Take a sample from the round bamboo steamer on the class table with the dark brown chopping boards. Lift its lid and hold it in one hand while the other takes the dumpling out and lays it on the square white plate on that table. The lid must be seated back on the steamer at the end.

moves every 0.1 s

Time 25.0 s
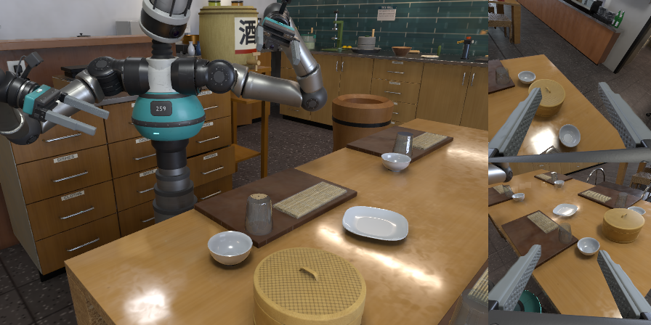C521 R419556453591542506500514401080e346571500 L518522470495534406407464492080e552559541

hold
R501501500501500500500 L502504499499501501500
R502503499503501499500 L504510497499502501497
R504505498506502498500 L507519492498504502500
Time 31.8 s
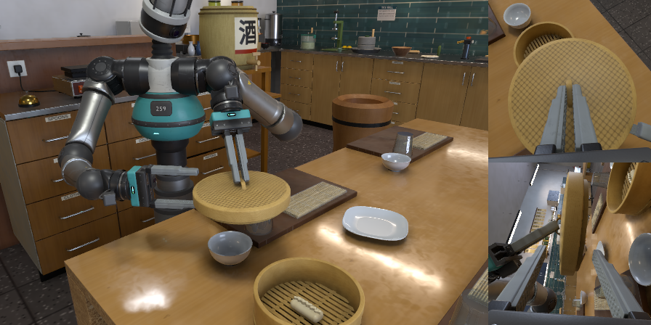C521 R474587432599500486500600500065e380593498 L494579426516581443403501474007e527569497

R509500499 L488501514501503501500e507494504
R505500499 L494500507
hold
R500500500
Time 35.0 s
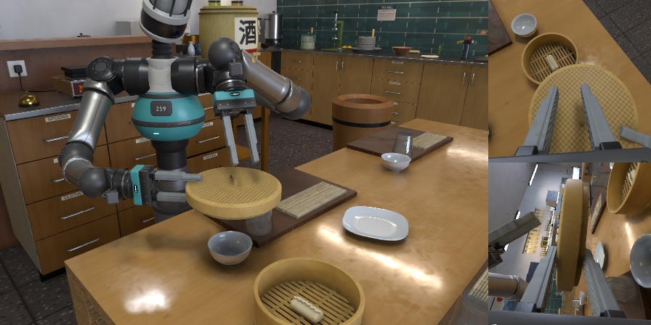C521 R474587432599501486499600500035e381592498 L499568420518581444404500471030e531553496

R484501502 L534507461499493500500
R478499503 L531516463499492500505
R471499504500500499500 L528527467499492500500
R467499504 L524538473499492499500
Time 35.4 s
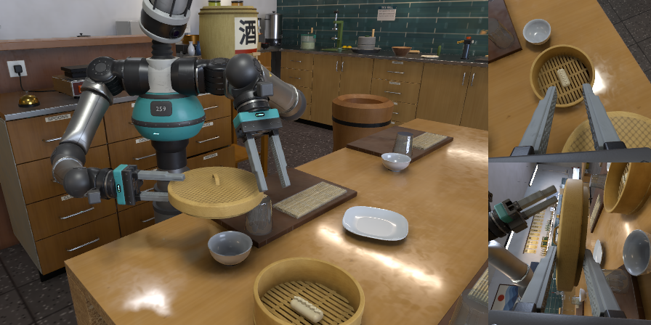C521 R464587434599501486499600500035e374593500 L512577405524581446408500460035e528554493

R465500505 L519544479498492499500
R464499504 L516548482498492499504
R466500504e483502512 L514548484499493499500
R470500503 L513547485499493499500
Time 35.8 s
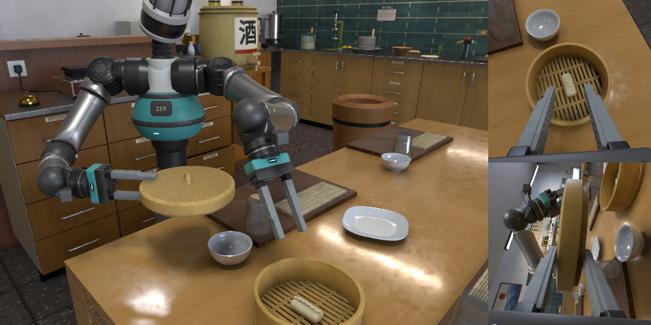C521 R449587436599501486499600500035e365594505 L518597397530580448413500450039e524560491

R475500503 L512545487499494499500
R481499502 L511543488499494499504
R487499502 L510540490499494500500
R493499501 L507532492499495500500
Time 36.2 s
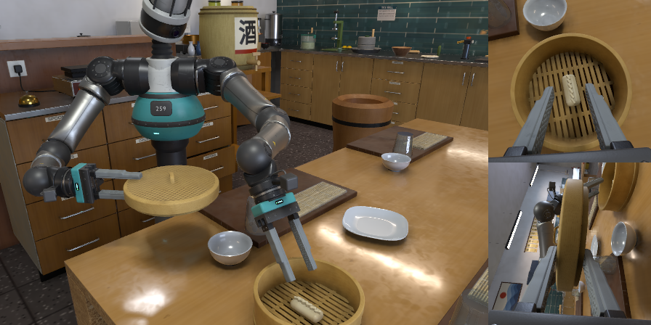C521 R442587437599501486499600500035e360594508 L523614392535579450418500442043e517566489

R497500501 L505523495
R499500500500500499500 L502513496499498500500
R500499500 L501505499500499500500
hold
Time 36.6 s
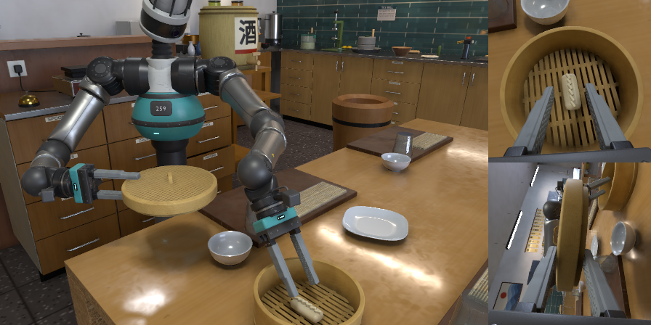C521 R441587437599500486500600500035e360594508 L523619391536579451420500440043e514568487

L501499500
hold
hold
L499505500500498500500
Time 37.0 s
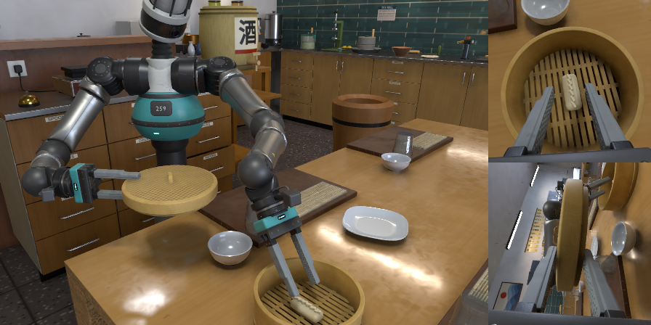C521 R441587437599500486500600500035e360594508 L524619391537579451420500440043e514568487

L499512500500496500500
L500517498
L503518497499498500500
L504516497
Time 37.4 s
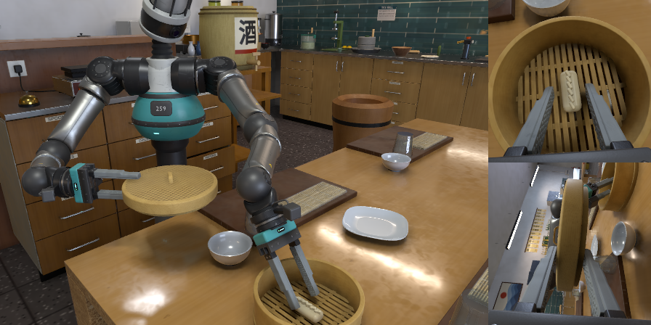C521 R441587437599500486500600500035e360594508 L524626390539579452422500437043e509569486

L503513497
L501508498
hold
L500500500
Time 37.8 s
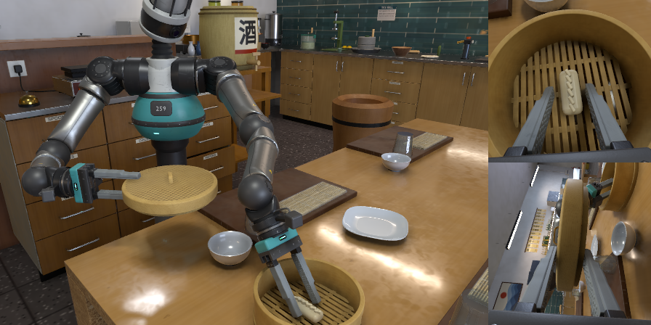C521 R441587437599500486500600500035e360594508 L525629389539579452422499437043e507570485

L500500500500500500497
hold
L500499500500500500496
hold
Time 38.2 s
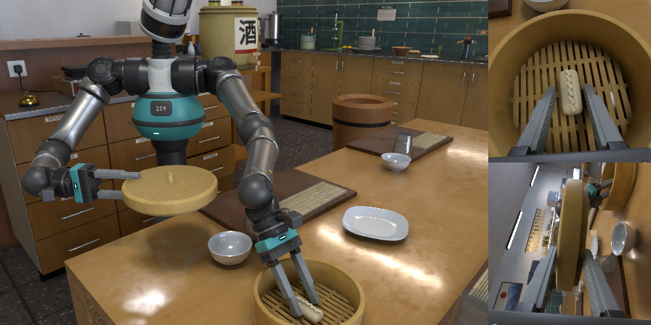C521 R441587437599500486500600500035e360594508 L525629389539579452422499437039e507570485

L500500500500500500497
L500500500
L499500500500500500497
hold
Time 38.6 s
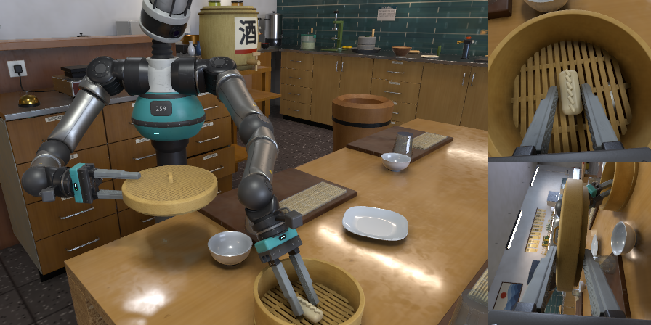C521 R441587437599500486500600500035e360594508 L525629389539579452422499437033e506570485

L500500500500500500497
hold
L500500500500500500497
hold
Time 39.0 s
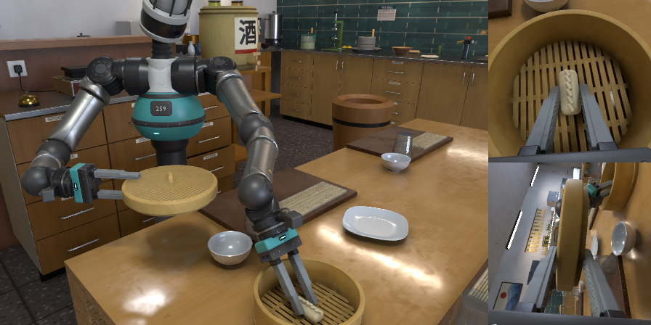C521 R441587437599500486500600500035e360594508 L525629389539579452422500437027e506570485

L500500500500500500497
hold
hold
hold
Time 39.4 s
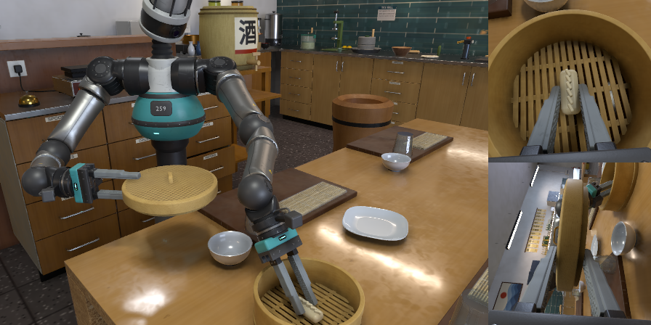C521 R441587437599500486500600500035e360594508 L525629389539579452422500437024e506570485

L500493500
L500485500
L500474501500499500500
L502467503501498500500
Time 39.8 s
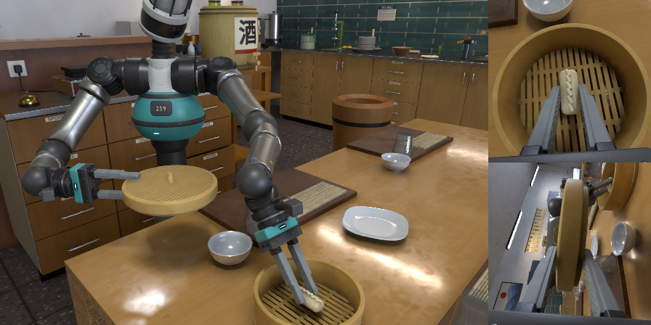C521 R441587437599500486500600500035e360594508 L525621390539579452423500436024e509568485

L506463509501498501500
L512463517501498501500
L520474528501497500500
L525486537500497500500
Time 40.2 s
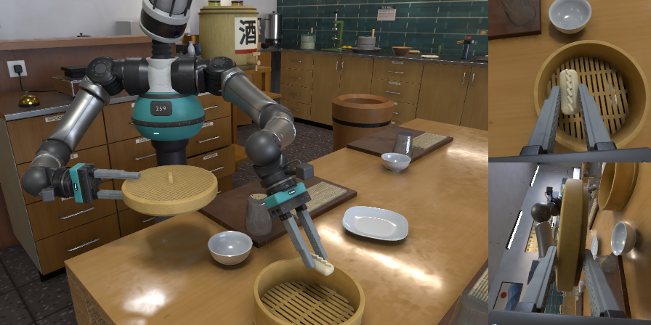C521 R441587437599500486500600500035e360594508 L531608398541579455425500433024e520565490

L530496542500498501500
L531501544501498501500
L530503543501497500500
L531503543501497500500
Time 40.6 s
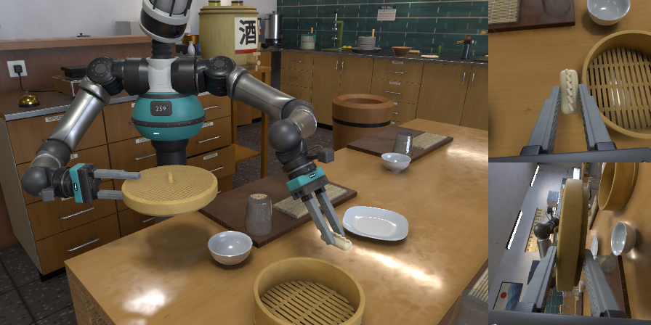C521 R441587437599500486500600500035e360594508 L544608417542580457428500431024e537565506

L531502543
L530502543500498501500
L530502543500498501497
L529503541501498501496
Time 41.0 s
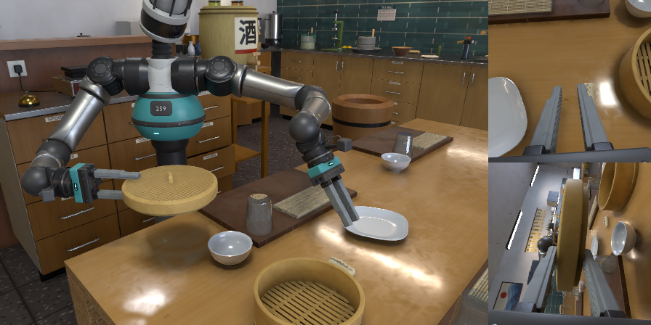C521 R441587437599500486500600500035e360594508 L558609435542580458430499429020e548558524

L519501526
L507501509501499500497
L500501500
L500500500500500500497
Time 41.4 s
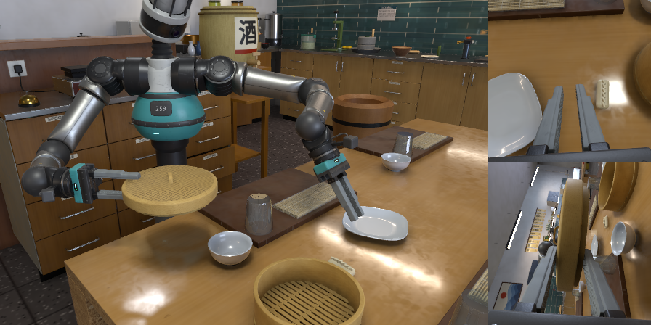C521 R441587437599500486500600500035e360594508 L561610439542581459431500428014e551554530

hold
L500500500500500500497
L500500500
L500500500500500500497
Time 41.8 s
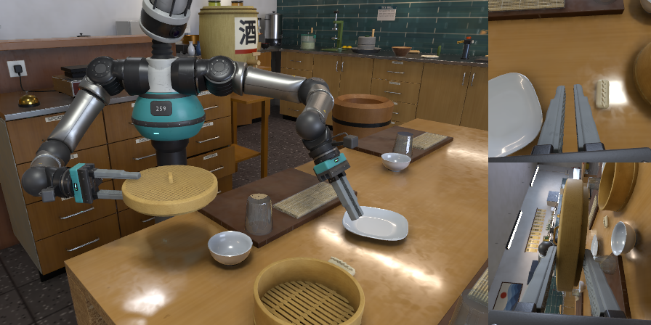C521 R441587437599500486500600500035e360594508 L561610440542581459430500428007e551554530

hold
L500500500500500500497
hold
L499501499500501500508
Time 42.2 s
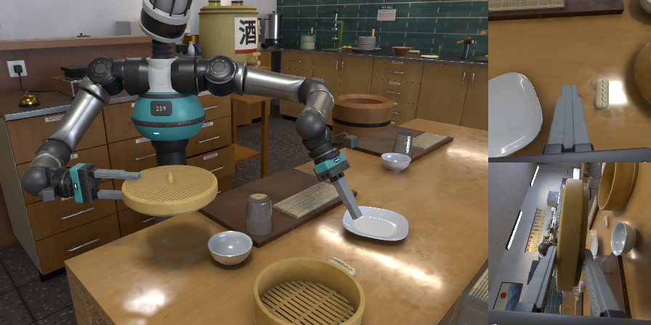C521 R441587437599500486500600500035e360594508 L561610439542581459430500428000e551554530

L495505496501502501500
L490511491503504502520
L485518485504506503500
L481522483505508504520
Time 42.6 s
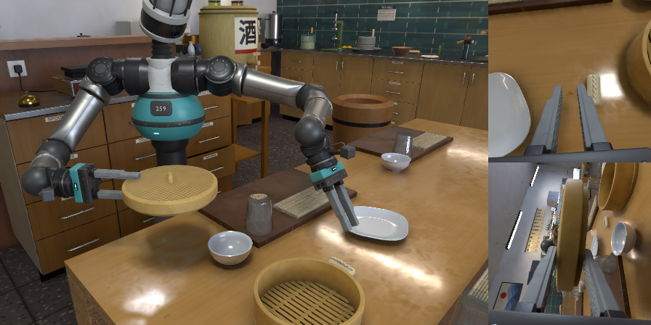C521 R441587437599500486500600500035e360594508 L556615435536584460425500433024e549557526

L480522482505509505500
L482519484504508504512
L486515488503506503500
L492509493502503502500
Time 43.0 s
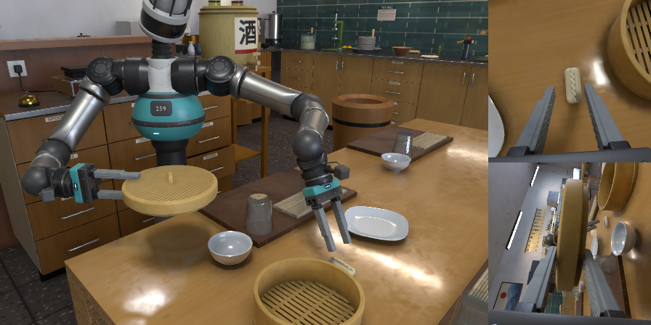C521 R441587437599500486500600500035e360594508 L549623429528588462419500441041e545563519

L497504497
hold
L500500500
hold
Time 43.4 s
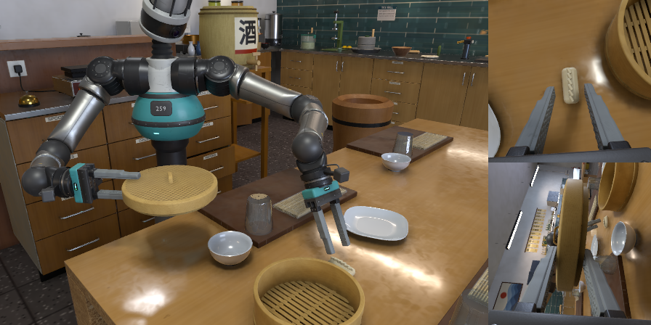C521 R441587437599500486500600500035e360594508 L549623429527588462419500442041e544564518

L500502499
L501508498
L503514497
L504518496500499500500
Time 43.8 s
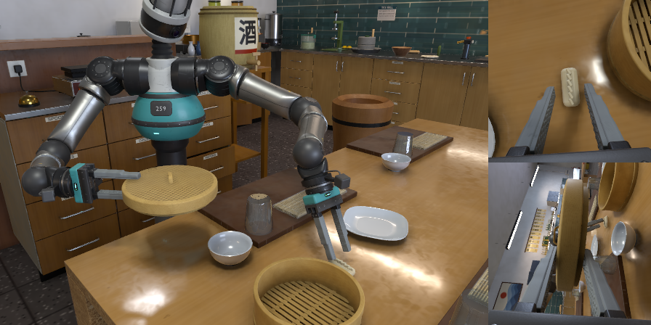C521 R441587437599500486500600500035e360594508 L549628428527588462419500441041e543565517

L503518496
L502516497
L502511498
L501505499
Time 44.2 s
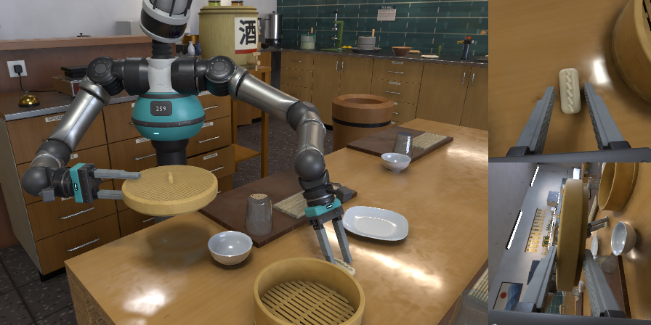C521 R441587437599500486500600500035e360594508 L550633426527588462419500441041e541568516

hold
hold
L500500500500500500497
hold
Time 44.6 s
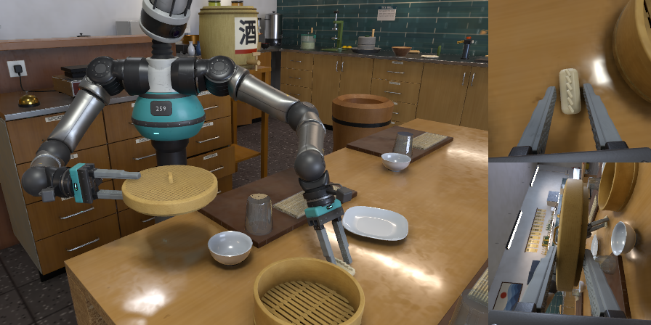C521 R441587437599500486500600500035e360594508 L550634426527588462419500441038e541569516

L500500500500500500497
hold
L500500500500500500497
hold
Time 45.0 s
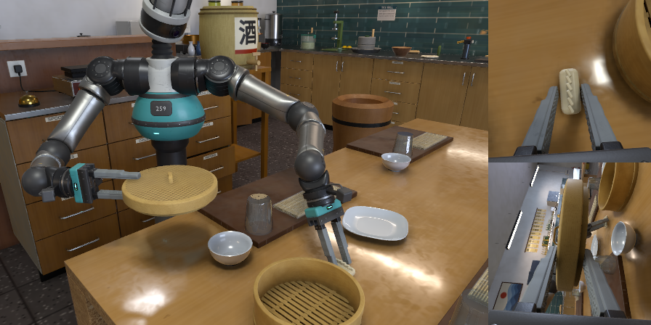C521 R441587437599500486500600500035e360594508 L550634426527588462419500441032e541569515

L500500500500500500497
hold
L500500500500500500497
hold
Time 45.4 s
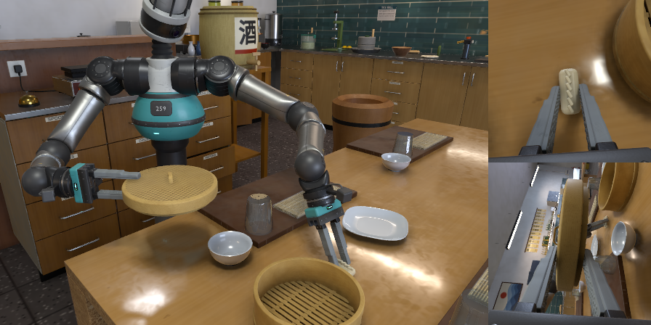C521 R441587437599500486500600500035e360594508 L550634426527588462419500441026e541569515

L500500500500500500497
hold
hold
hold
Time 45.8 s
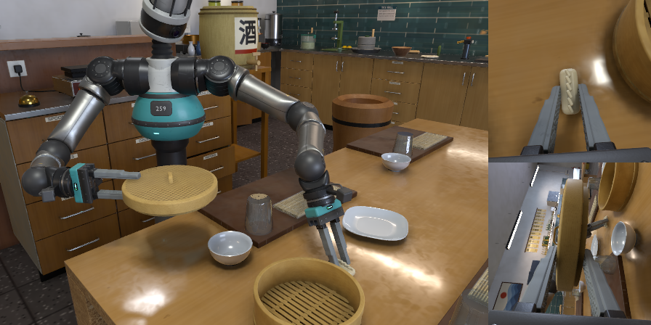C521 R441587437599500486500600500035e360594508 L550634426527588462419500441024e541569515

L500493501500498500500
L500485502500496500500
L503475504500492500500
L507469509500488500500
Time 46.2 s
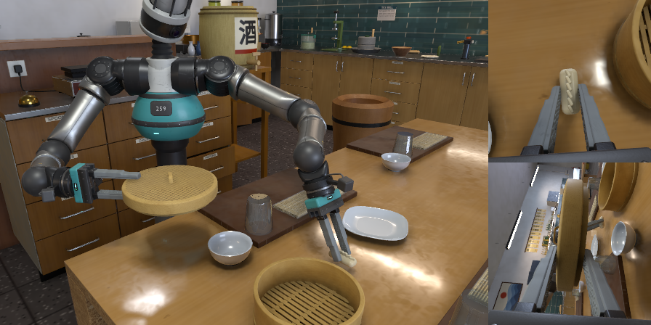C521 R441587437599500486500600500035e360594508 L551626428531588465425500434024e542567516

L514470519500485500500
L520476528500484501500
L526485536500484501500
L530494541501484500500
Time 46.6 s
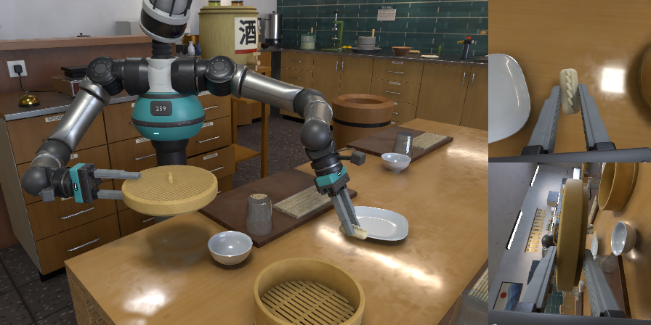C521 R441587437599500486500600500035e360594508 L561617440537589473442499419024e547560522

L532499544501484500500
L532500543500485500500
L530502542500485500500
L529506541500485500500
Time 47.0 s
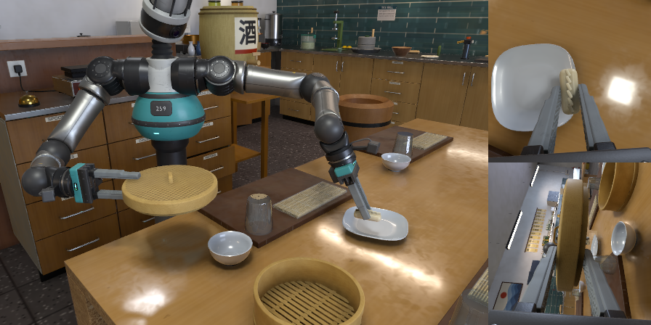C521 R441587437599500486500600500035e360594508 L575618458543589483462500407024e552551534

R500500500 L525512535500486500500
L521516529500488501500
L514516519500491501500
L508513511501494500500
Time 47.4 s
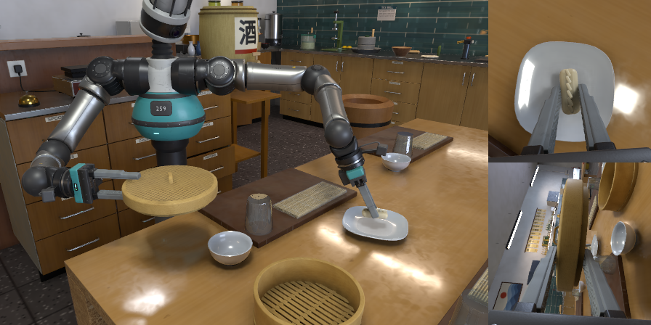C521 R441587437599500486500600500035e360594508 L583624469544589490478500403024e553546539

L503508505
L501503502500499500500
hold
hold
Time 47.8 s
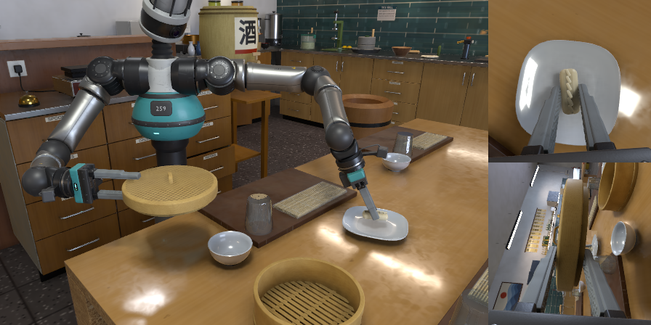C521 R441587437599500486500600500035e360594508 L583626470544589491479500402024e553546539

L499503499
L500507500
L500510500
L500509500
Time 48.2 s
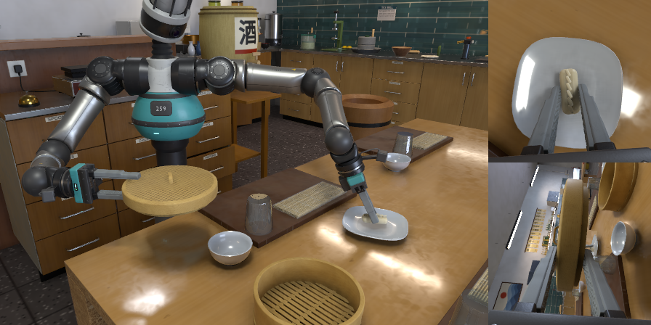C521 R441587437599500486500600500035e360594508 L583629470544589491479500402024e553548538

L500509500
L500508500
hold
hold
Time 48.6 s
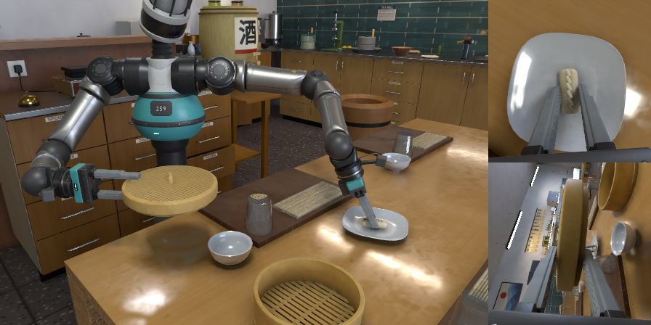C521 R441587437599500486500600500035e360594508 L583632470544589491479500402024e553549537

hold
L500501500
L500502500500500500517
L500502500
